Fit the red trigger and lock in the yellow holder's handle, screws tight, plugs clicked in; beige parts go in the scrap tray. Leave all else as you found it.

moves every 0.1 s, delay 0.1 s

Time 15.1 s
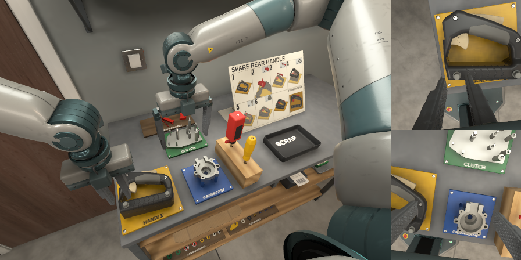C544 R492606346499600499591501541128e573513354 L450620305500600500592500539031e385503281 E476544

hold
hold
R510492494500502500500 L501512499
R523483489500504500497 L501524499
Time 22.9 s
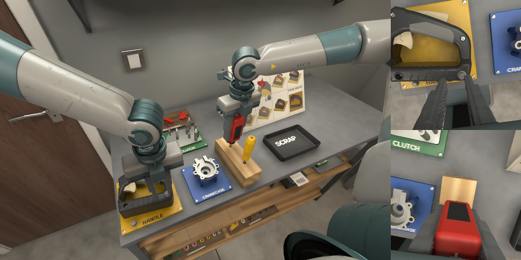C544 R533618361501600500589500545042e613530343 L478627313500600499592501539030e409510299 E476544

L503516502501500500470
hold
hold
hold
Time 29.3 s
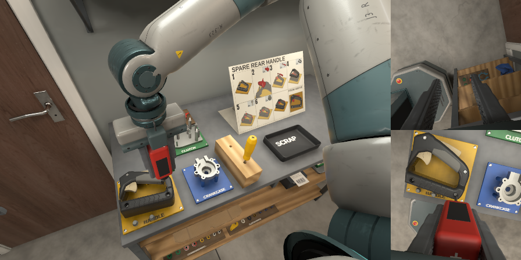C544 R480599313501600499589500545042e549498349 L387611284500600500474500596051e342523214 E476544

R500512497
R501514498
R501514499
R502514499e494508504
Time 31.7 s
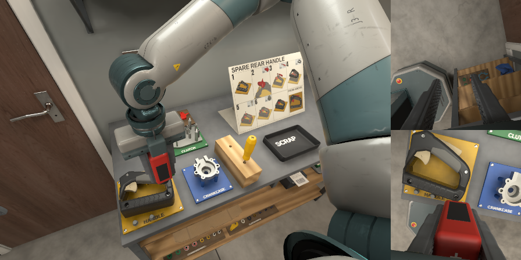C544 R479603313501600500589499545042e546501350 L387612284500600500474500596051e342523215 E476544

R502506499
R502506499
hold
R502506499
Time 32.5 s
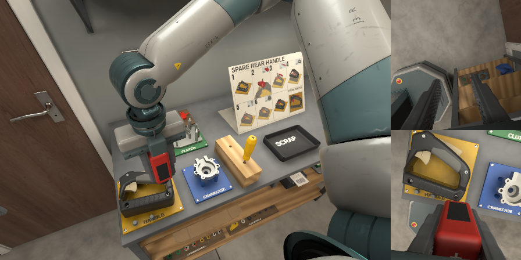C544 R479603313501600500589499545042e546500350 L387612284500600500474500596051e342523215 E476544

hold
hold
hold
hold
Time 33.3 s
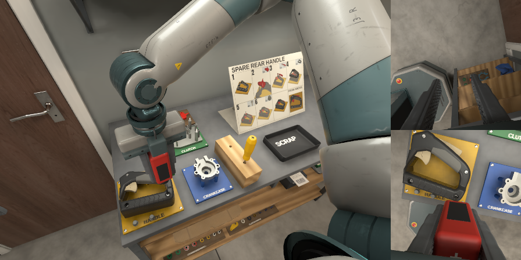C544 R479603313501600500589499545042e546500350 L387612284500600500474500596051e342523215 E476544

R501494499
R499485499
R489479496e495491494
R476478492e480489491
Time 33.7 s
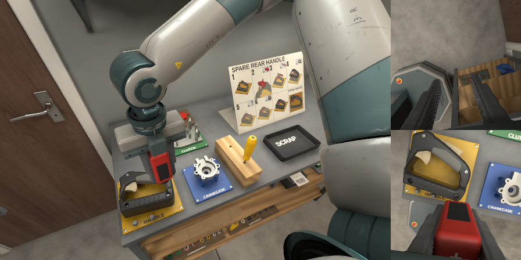C544 R479601313501600499589500545042e547499349 L387611284500600500474500596051e342523214 E476544

R458485486e458492489
R444493483e442497488 L501499499
R440498482e439502488
R444501484e444505488
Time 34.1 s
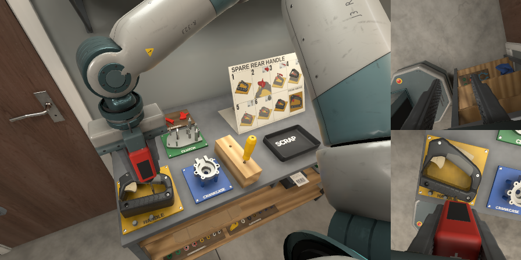C544 R465597309501600499589499545042e531497345 L387611284500600500474500596051e342523215 E476544

R459504487e458508491
R473507491e471509495
R487509495e483509499
R495511498e490508501
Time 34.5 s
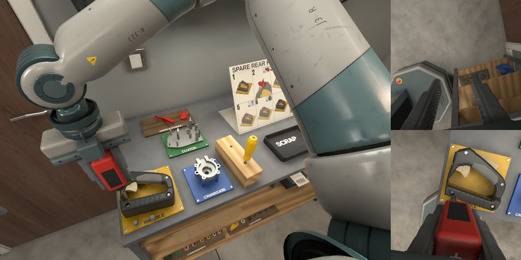C544 R452598305501600499589499545042e520499343 L387611284500600500474500596051e343523215 E476544

R499512499e493508502
R501513499e494508502
R501514499e494509503
R502513499e494509503
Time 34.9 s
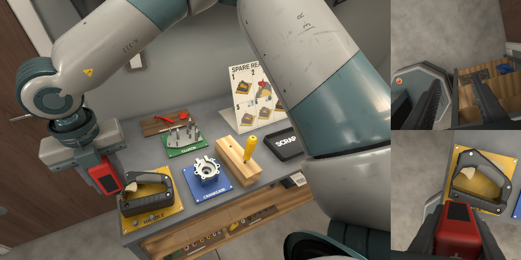C544 R451603305501600499589500545042e517501343 L387611284500600500474500596051e343523215 E476544

R502510499e496507503
R501506499e498505503
Re499506503
hold
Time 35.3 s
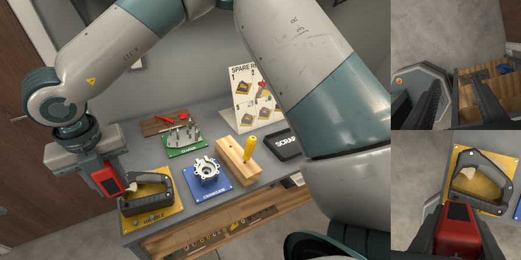C544 R450605305501600500589499545042e516502343 L387611284500600500474500596051e342523215 E476544

hold
hold
hold
hold
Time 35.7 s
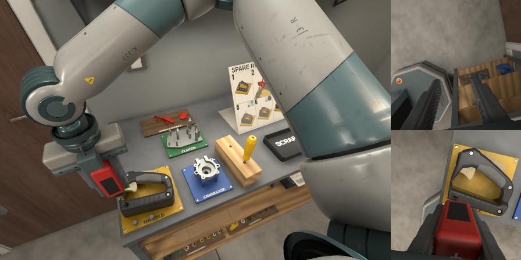C544 R450605305501600500589499545042e516502343 L387611284500600500474500596051e342523215 E476544

hold
hold
R501507500
R501507500
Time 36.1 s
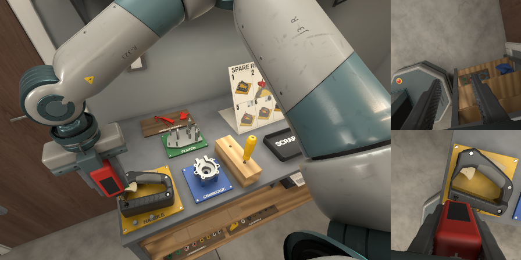C544 R450604305501600500589499545042e516502343 L387611284500600500474500596051e342523215 E476544

R501507500
R502507500
R502507500
R502506499
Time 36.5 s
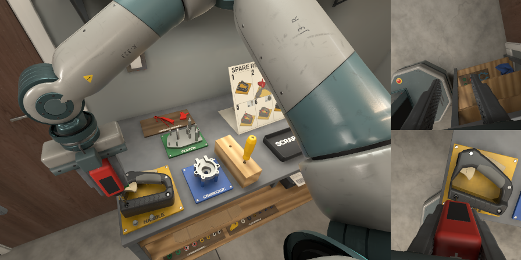C544 R450604305501600499589499545042e516502343 L387611284500600500474500596051e342523215 E476544

hold
R501506499
hold
R501506500
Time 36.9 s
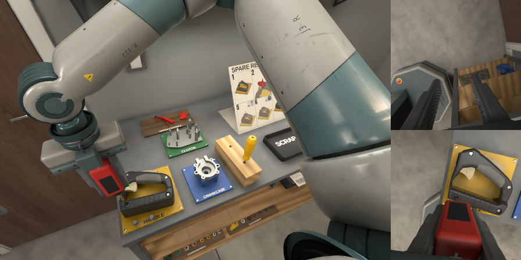C544 R450603305501600500589499545042e516501343 L387611284500600500474500596051e342523215 E476544

hold
R502506500
hold
R502506499
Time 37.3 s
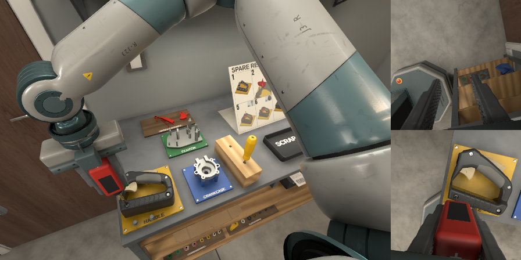C544 R450603305501600499589499545042e517501343 L387611284500600500474500596051e342523215 E476544

R501505499
R501504499
hold
hold
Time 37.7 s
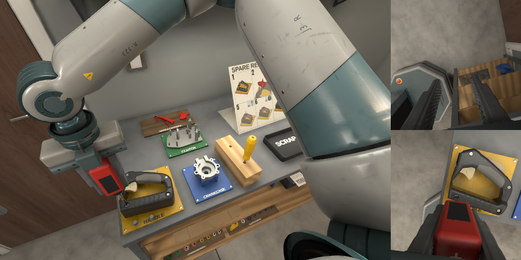C544 R450603305501600499589499545042e517501343 L387611284500600500474500596051e342523215 E476544

hold
hold
hold
hold
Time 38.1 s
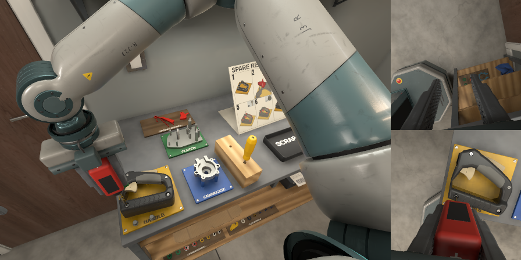C544 R450603305501600499589499545042e517501343 L387611284500600500474500596051e342523215 E476544

hold
hold
hold
R502495500
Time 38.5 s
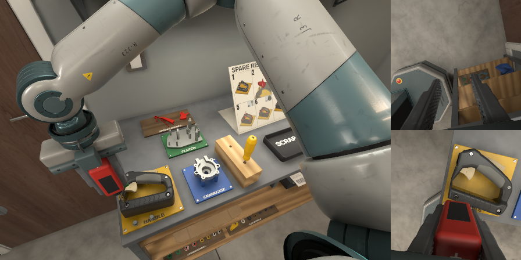C544 R450603305501600499589499545042e517501343 L387611284500600500474500596051e342523215 E476544

R501487502
R498481512e510496502
R495480523e511498504
R490486540e510506508
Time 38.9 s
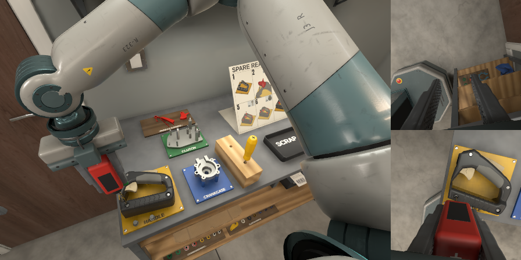C544 R450600307501600499589500545042e520500343 L387611284500600500474500596051e343523215 E476544

R487492552e508515512
R486497556e505518512
R487501551e502518511
R491504539e499515508
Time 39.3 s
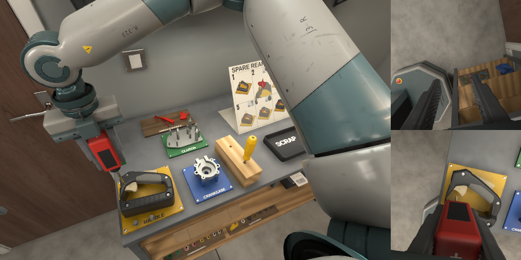C544 R445597323501600498589500545042e522505347 L387611284500600500474500596051e343523215 E476544

R494507526e497513506
R497509513e497510504
R500510505e496509503
R501512501e496509503
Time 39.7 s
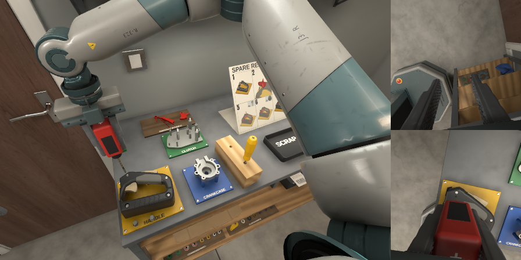C544 R443600331501600499589500545042e522508349 L387611284500600500474500596051e343523214 E476544

R502513500e496509503
R501514500e496510503
R501513499e496510503
R501510499e496508502
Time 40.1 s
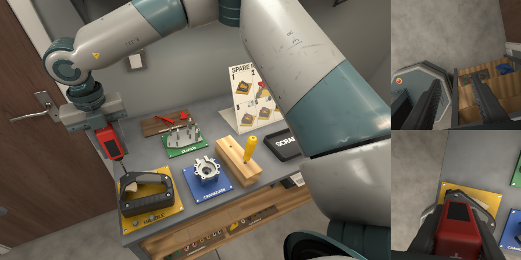C544 R443605332501600499589500545042e521511349 L387611284500600500474500596051e343523214 E476544

Re497506502
hold
hold
hold
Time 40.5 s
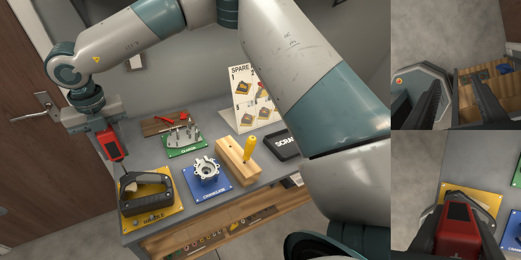C544 R442605332501600500589499545042e520511350 L387612284500600500474500596051e342523215 E476544

hold
R502507499
hold
hold
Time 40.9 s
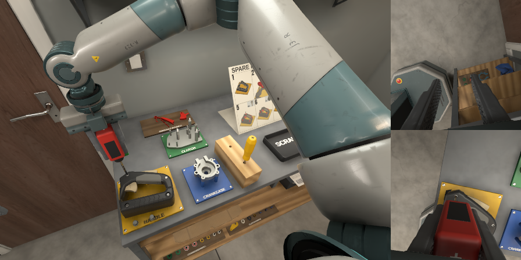C544 R442605332501600500589499545042e520511350 L387612284500600500474500596051e342523215 E476544

hold
hold
R502508499
R501508499
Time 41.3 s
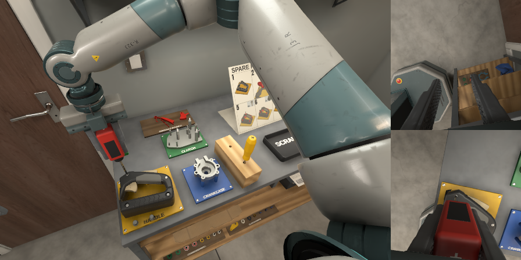C544 R442605332501600500589499545042e520510350 L387612284500600500474500596051e342523215 E476544

R501508499
R502507499
hold
R502507499
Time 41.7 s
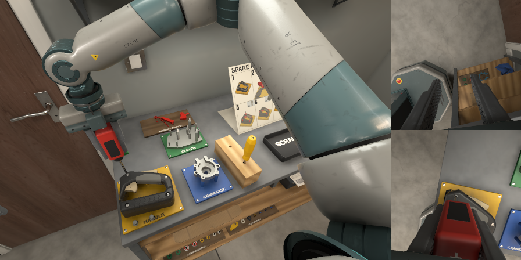C544 R442604332501600500589499545042e520510350 L387612284500600500474500596051e342523215 E476544

hold
R501507499
hold
R501507499
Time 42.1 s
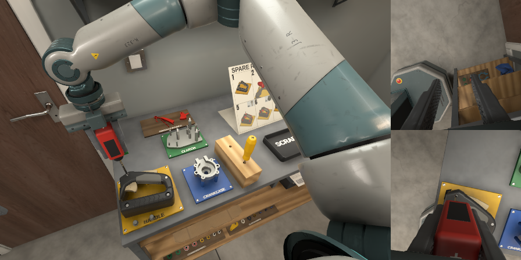C544 R442604332501600500589499545042e520510350 L387612284500600500474500596051e342523215 E476544

hold
R502506499
R502505499
hold
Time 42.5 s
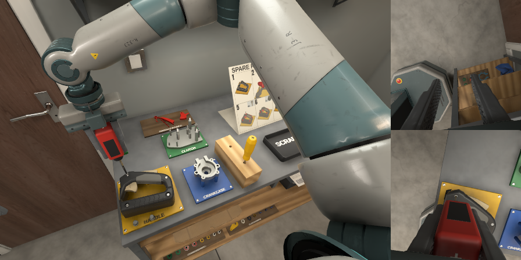C544 R443604332501600499589500545042e521510350 L387612284500600500474500596051e342523215 E476544

R502504499
R501503499
hold
hold
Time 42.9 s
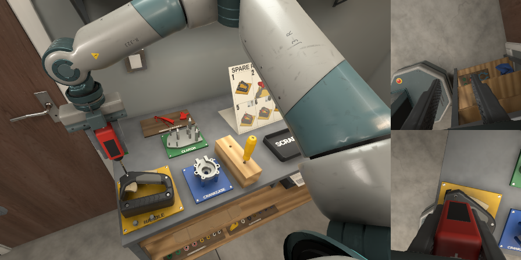C544 R443604332501600500589500545042e521510349 L387612284500600500474500596051e342523215 E476544

hold
hold
hold
hold
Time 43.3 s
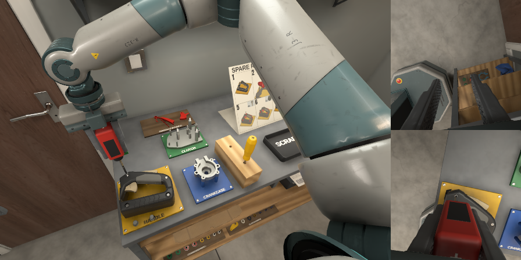C544 R443604332501600499589500545042e521510349 L387612284500600500474500596051e342523215 E476544

hold
hold
hold
R502493499
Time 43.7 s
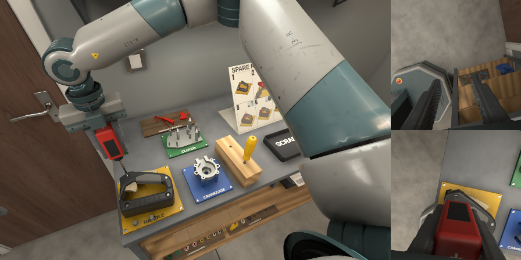C544 R443604332501600500589499545042e521510349 L387612284500600500474500596051e342523215 E476544

R505484499
R517479498e517488499
R532478497e529485501
R552485495e545486505
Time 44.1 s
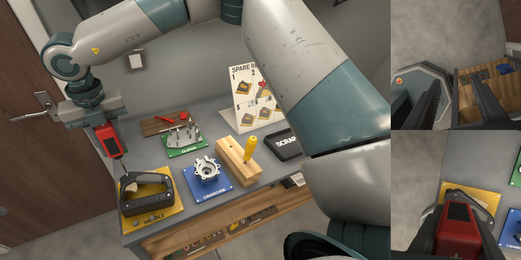C544 R445600331500600499589500545042e526506349 L387611284500600500474500596051e343523214 E476544

R567492494e557489507
R571497495e560493507
R565501495e555496505
R550504496e541501504
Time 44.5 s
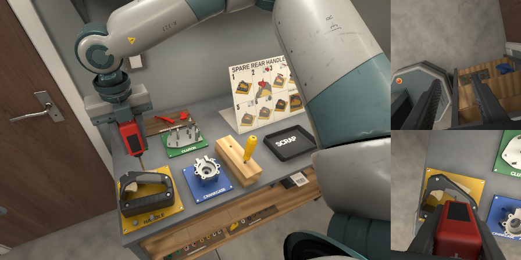C544 R465597330500600500589501545042e545503351 L387611284500600500474500596051e342523214 E476544

R534508496e526504504
R519510498e512506504
R509511498e503507504
R503511499e498508504
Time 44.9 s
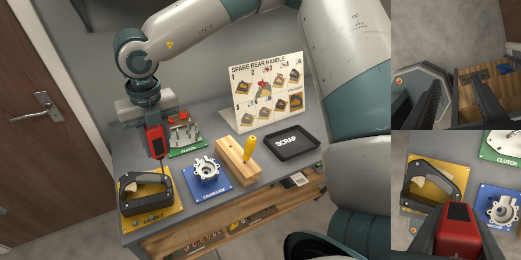C544 R476600329500600499589500545042e552504352 L387611284500600500474500596051e342523214 E476544

R502512499e496509504
R502514499e495509504
R502514499e495509504
R502510499e496507503
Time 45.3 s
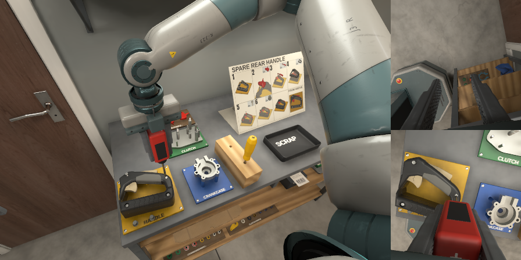C544 R476605329501600499589500545042e551506353 L387611284500600500474500596051e342523214 E476544

R501506499e497506503
Re498506503
hold
hold
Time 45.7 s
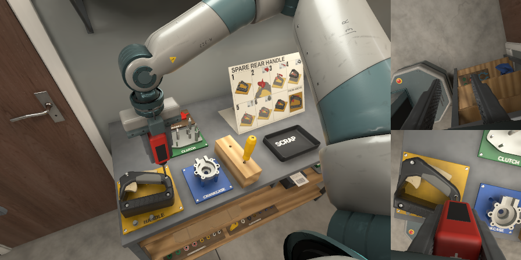C544 R476606330501600500589499545042e550507354 L387612284500600500474500596051e342523215 E476544

hold
L501499500
hold
hold
